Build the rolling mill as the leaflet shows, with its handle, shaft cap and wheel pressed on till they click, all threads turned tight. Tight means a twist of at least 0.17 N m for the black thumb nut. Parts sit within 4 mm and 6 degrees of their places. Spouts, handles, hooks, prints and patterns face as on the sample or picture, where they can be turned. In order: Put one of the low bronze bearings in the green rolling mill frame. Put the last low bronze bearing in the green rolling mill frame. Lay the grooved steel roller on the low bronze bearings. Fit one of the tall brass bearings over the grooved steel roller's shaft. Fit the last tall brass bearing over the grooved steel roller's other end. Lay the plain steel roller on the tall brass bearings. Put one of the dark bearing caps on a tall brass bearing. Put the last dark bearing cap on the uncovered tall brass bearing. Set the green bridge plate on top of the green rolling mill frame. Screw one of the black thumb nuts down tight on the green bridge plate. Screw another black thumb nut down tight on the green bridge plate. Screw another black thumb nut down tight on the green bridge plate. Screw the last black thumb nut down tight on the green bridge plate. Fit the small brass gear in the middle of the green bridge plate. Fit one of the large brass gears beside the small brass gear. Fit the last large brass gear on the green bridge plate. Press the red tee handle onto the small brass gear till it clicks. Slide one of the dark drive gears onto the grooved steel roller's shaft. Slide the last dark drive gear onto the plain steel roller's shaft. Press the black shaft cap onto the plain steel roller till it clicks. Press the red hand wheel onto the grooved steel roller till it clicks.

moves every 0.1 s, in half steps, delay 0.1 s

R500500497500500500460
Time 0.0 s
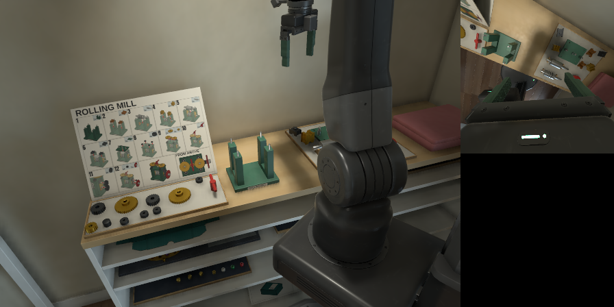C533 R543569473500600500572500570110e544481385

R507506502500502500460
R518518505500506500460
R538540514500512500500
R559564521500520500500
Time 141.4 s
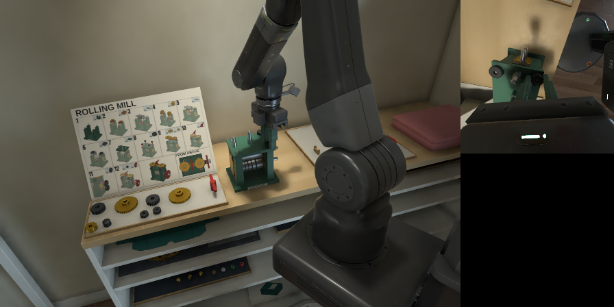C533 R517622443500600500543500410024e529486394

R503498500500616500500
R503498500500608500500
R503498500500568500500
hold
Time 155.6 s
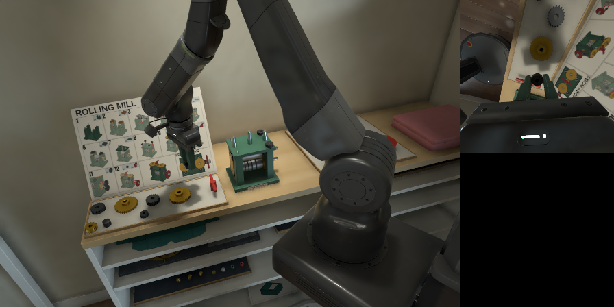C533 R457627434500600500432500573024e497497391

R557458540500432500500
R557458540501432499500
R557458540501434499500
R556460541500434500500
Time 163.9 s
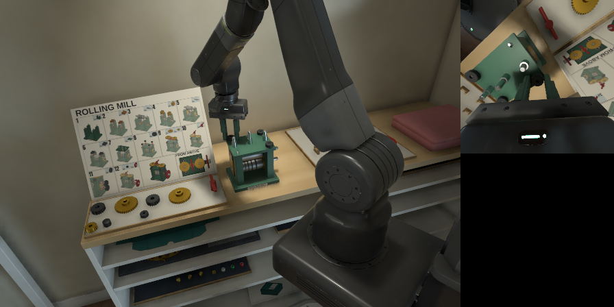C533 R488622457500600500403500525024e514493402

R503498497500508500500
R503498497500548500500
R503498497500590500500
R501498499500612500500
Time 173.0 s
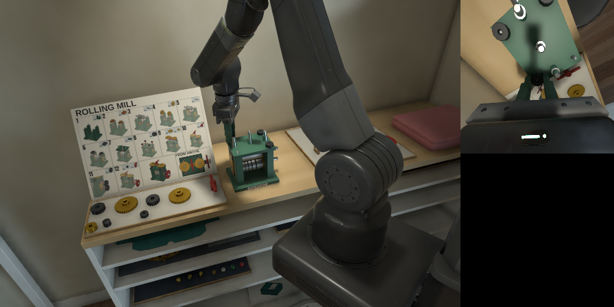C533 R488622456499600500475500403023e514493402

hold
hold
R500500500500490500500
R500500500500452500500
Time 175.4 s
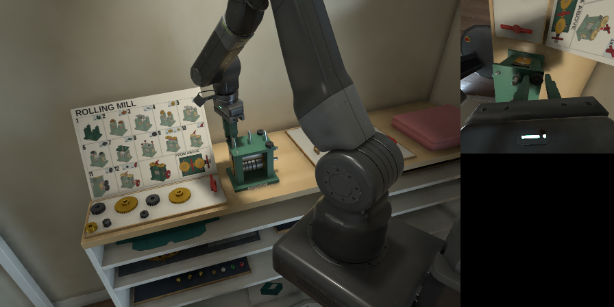C533 R488622457500600500443500582030e514493402

R501498499500392500469
R501498499500432500500
R500498497500476500500
R500498497500496500500
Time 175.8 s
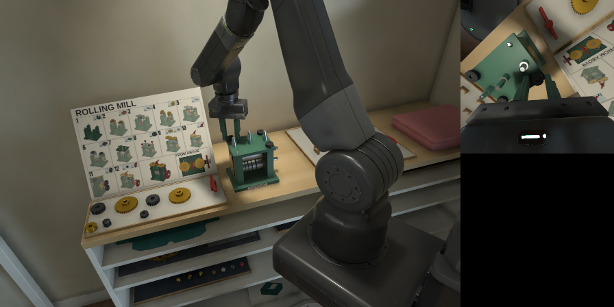C533 R488622457500600500403500526030e514493402

hold
hold
R501500499500508500500
R501500499500548500500
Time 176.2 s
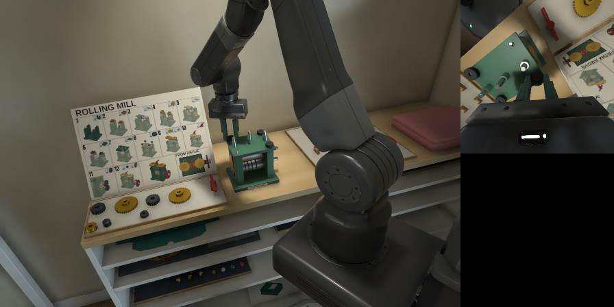C533 R488622457500600500403500524023e514493402

R501500499500590500500
R501498499500610500500
R501498499500614500500
R501498499500616500500
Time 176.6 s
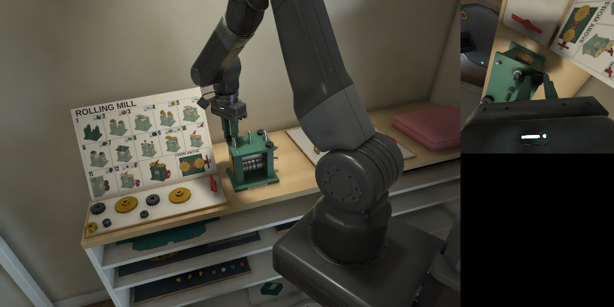C533 R488622456500600500438500578023e514493402

R501498499500616500500
R501498499500616500500
R501498499500616500500
R501498499500616500500
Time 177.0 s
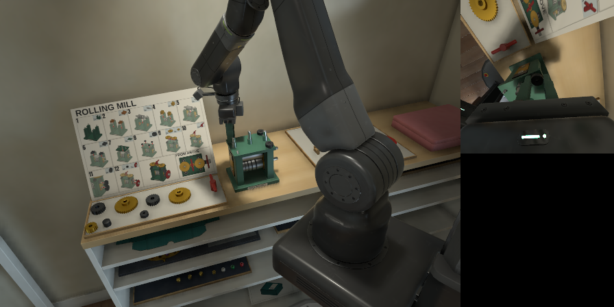C533 R488622456500600500508500600023e514493402

R501498499500616500500
R501498501499614501500
R501498501499614501500
R501498501500616500500
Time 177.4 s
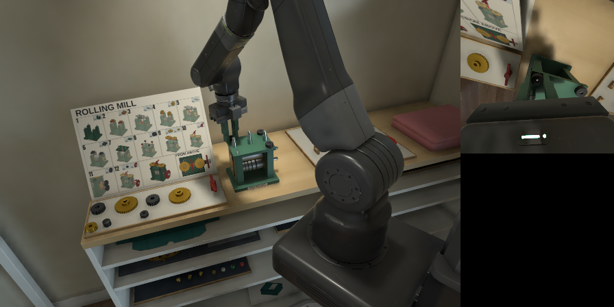C533 R488622456500600500586500551023e514493402

R503498500500616500500
R503498500500616500500
R503498500500616500500
R503498500500616500500
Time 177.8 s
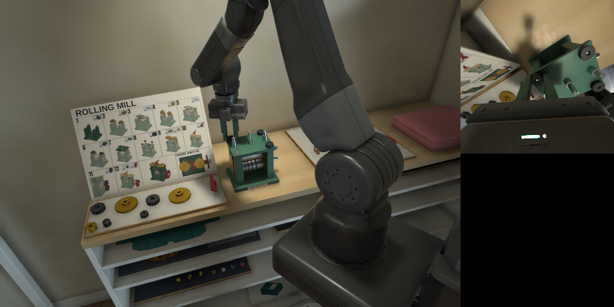C533 R488622456500600500595500467023e514493402

R503498500500614500500
R503498500500614500500
R503498500500616500500
R503498500500616500500
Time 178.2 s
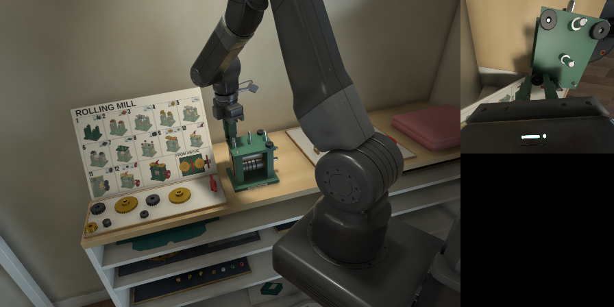C533 R488622456500600500538500407023e514493402

R503498500500608500500
R503498500500570500500
hold
R500498500
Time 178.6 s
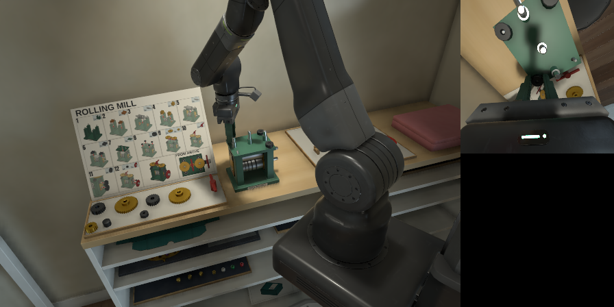C533 R488622456500600500478500403023e514493402

hold
R500498500500502500510
R500498500500502500508
hold
hold
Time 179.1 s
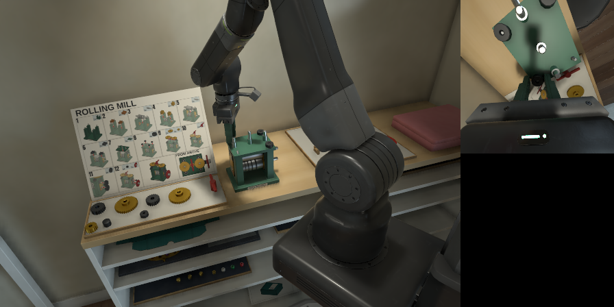C533 R488622457500600500477500403033e514493402

R501496499
R501482499
R500462497
R497438494501496501500
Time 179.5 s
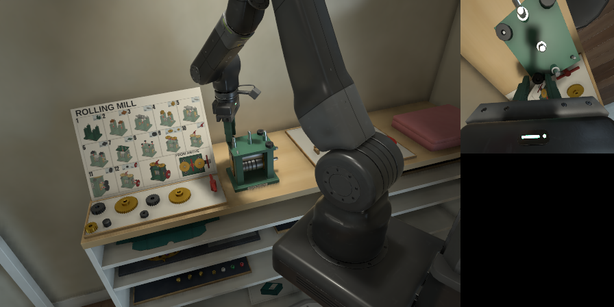C533 R488619457500600499476499403031e515492402

R490428490501490501500
R472448479500474500500
R453484465499458499505
R436518453500444500500
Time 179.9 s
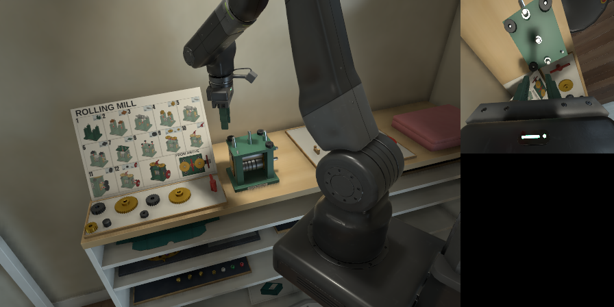C533 R484608454500600500490500401031e519488394

R428536447500434500500
R424542446500430500500
R424544446500432500500
R426544446500432503500
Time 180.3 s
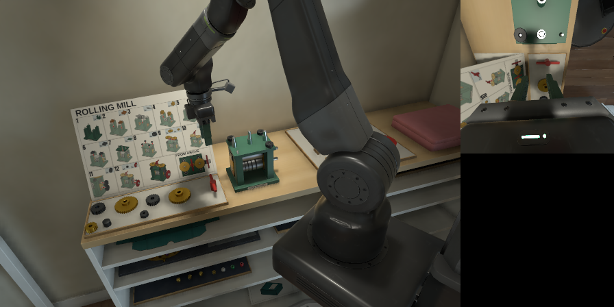C533 R468615443500600500538500407036e510491392

R426542446500432503500
R425542447500432500500
R424544446500432500500
R425544444499432501500
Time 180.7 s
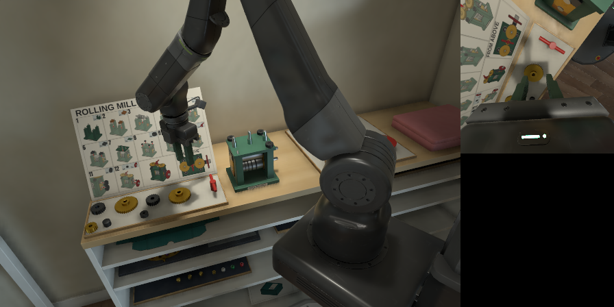C533 R454624433500600500574500433036e498496390

R426542446499432501500
R426542446499432501500
R425542447500432503500
R429540449500434503500
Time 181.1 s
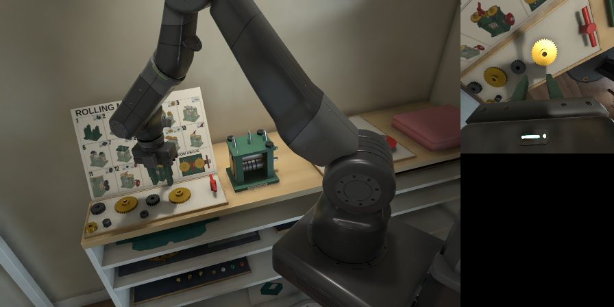C533 R435635419500600500599500484036e485504386

R436538453500438500500
R450528465500454500500
R469518477499470501500
R488506490500486503500
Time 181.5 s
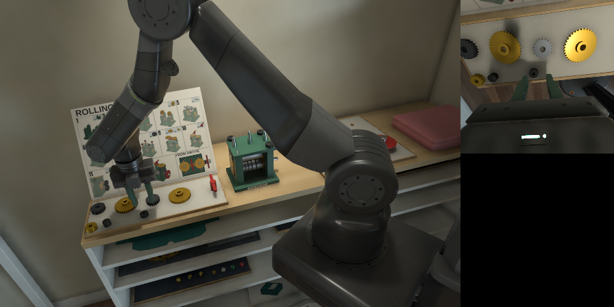C533 R422642410500600500597500524036e474512381

hold
R503498500500500500500
R503498500
hold
R503500500
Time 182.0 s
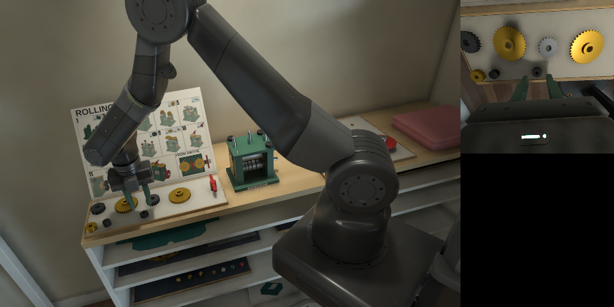C533 R421643410500600500596500528036e473513380

R501510499
R501522499
R500534500
R501542501
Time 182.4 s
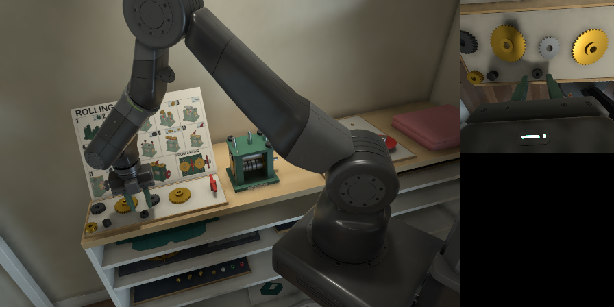C533 R421646410500600500596500528036e471514381

R503534500
R503518500
hold
R503500500
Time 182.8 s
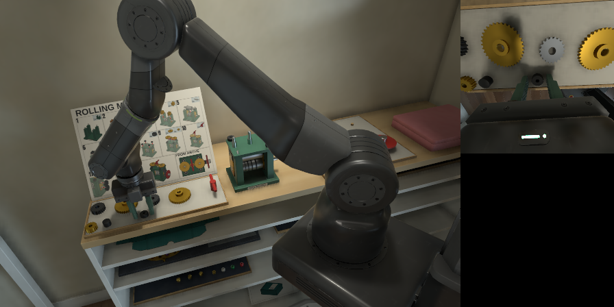C533 R421653410500600500596500528036e468519382

R501498499500500500464
hold
R503500500
hold
hold
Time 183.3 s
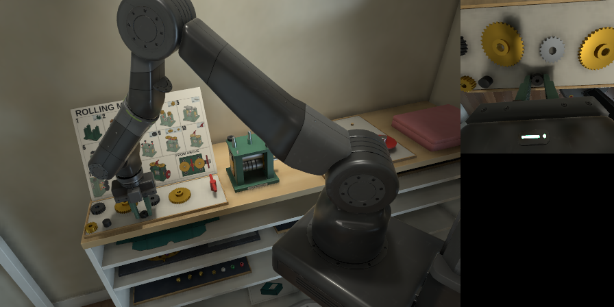C533 R421653410500600500596500528024e467519381

R503500500
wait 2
R503490500
R507478502500496500500
R515464505500482500500
R525460509500468500500
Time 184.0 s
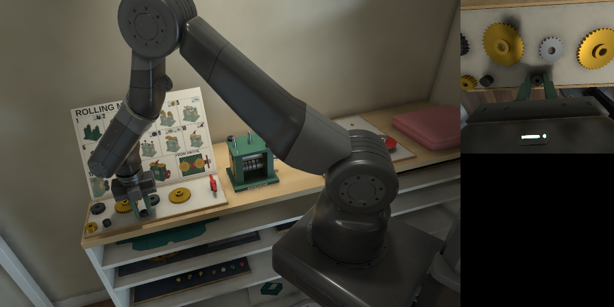C533 R421651410500600500596500529024e469518381

R535464514500454500500
R545472515500442500500
R549474517500436500500
R550476518500434500500
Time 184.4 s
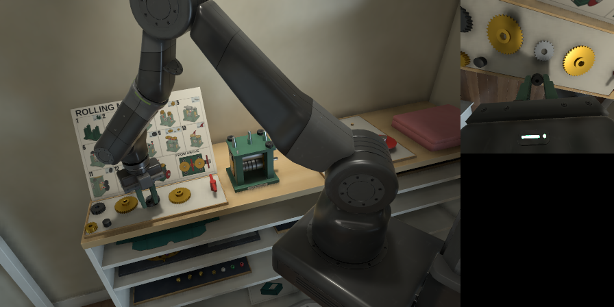C533 R428644412500600500581500558024e475511382

R550476518500434500500
R550476518500434500500
R550476518500434500500
R550476518500434500500
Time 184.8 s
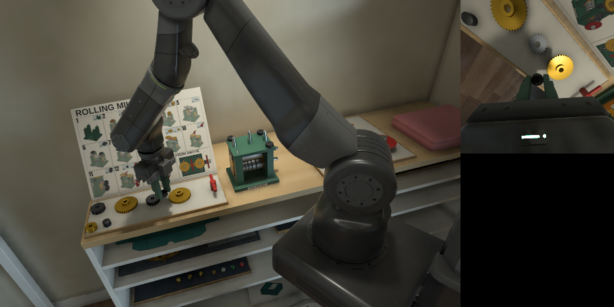C533 R438639416500600500544500590024e482505384

R550474518500432500500
R550476518500432500500
R549476517500434500500
R548476518501434501500
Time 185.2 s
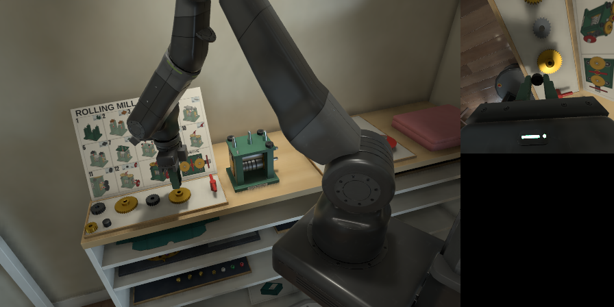C533 R449634420500600499495501600024e490500386

R550476518503434500500
R550476518501434499500
R549476517500434500500
R549476517500434500500
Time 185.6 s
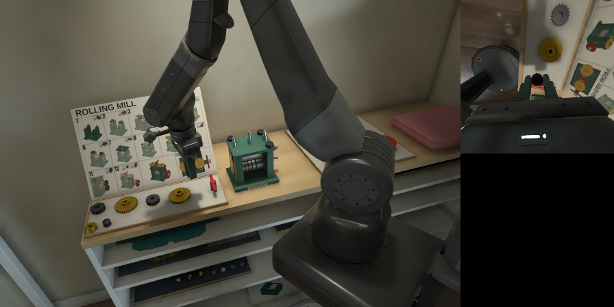C533 R459629424500600500449500586024e498495387

R550474518500434500500
R550476518501434499500
R549476517501434499500
R549476517500432500500
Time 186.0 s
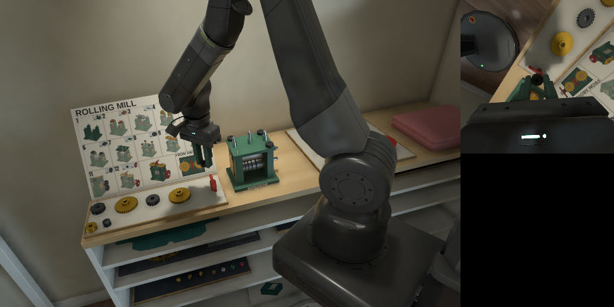C533 R470624428500600500414500552024e507491387

R549476517500432500500
R550478518500434500500
R552482517500434500500
R549484517500434500500
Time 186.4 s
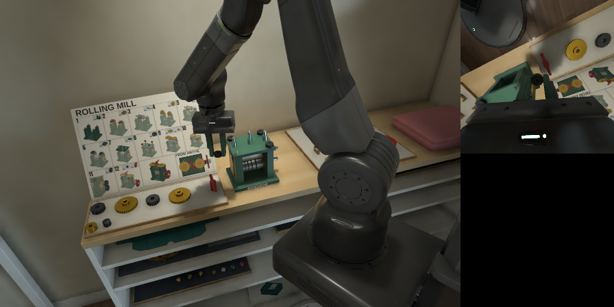C533 R480619432500600500400500504024e515487387

R548488518501436499500
R545492515501440499500
R535496511500456500500
R522498506500472500500
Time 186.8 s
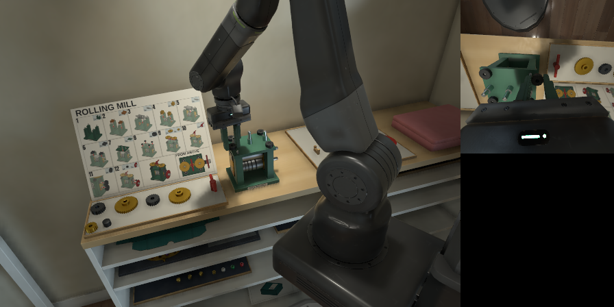C533 R490616436500600500409500458024e521486387

R511498503500486500500
hold
hold
hold
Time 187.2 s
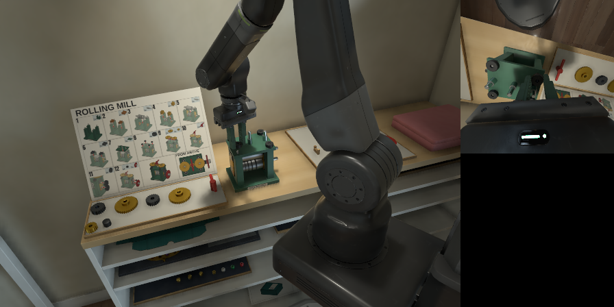C533 R493616437500600500415500447024e522485387

hold
hold
R499500499
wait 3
R501506499
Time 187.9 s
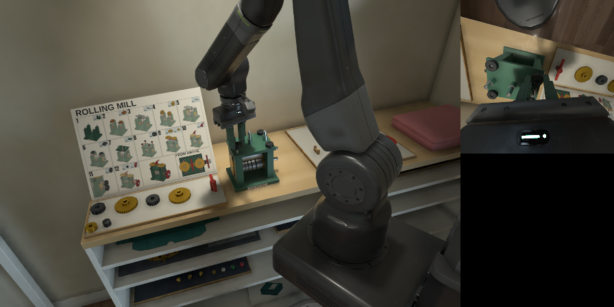C533 R493616437500600500415500447024e522485387

R500512500
R500518500
R501518499
R501516499
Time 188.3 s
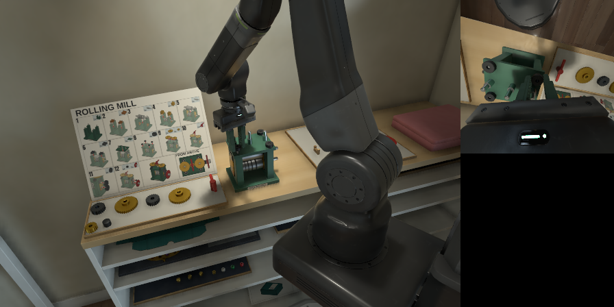C533 R493619437500600500415500447024e520486389

R501512499501506501500
R501506499501546501500
R501502499500588500500
R501502499500608500500
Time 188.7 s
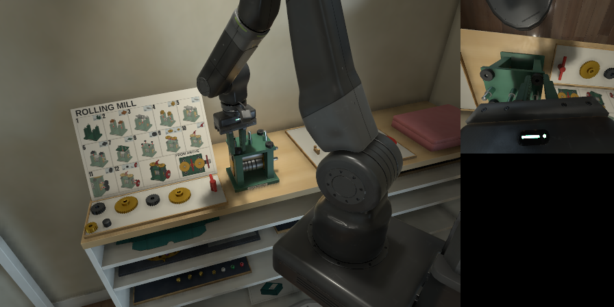C533 R493621437500600500406500467023e519487390

R501502499500612500500
R501502499499614501500
R501502499499614501500
R501502499499614501500
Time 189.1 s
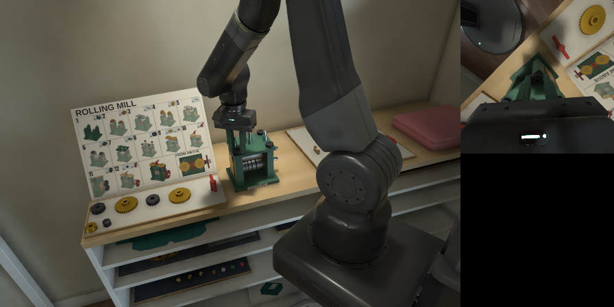C533 R493621437500600500412499547023e519487390

R501502499500614500500
R501502499500614500500
R501502499499614501500
R500502497499614501500
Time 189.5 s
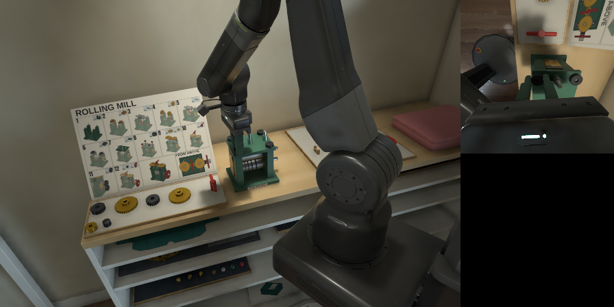C533 R493621437500600500475499597023e519487390

R500502497500614500500
R500502497499614499500
R501502499499614501500
R500502500499612501500
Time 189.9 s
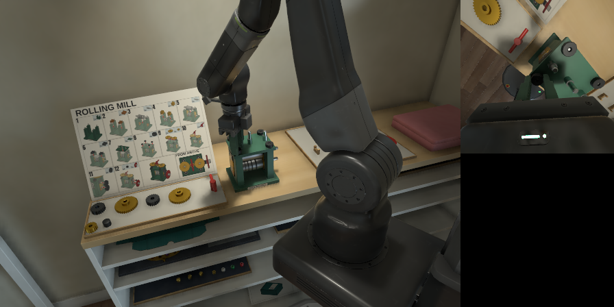C533 R493621437500600500556500583023e519487390

R500502500499612501500
R500502500499614501500
R500502500499614501500
R500502500499614501500
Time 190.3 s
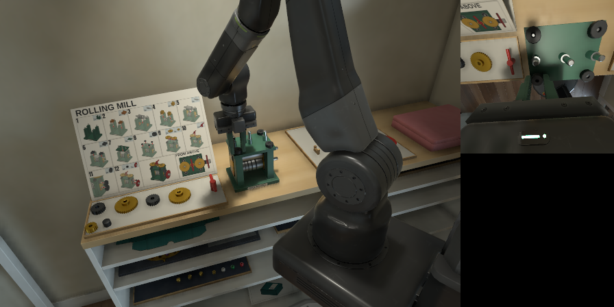C533 R493621437500600500599500515023e519487390

R500502500499614501500
R500502500500614500500
R500500500500614500500
R500500500500614500500
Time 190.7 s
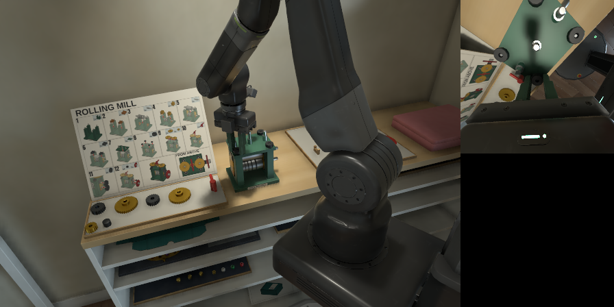C533 R493621437500600500578500437023e519487390

R500500500500614500500
R500500500500612500500
R501500499500604500500
R501500499500566500500
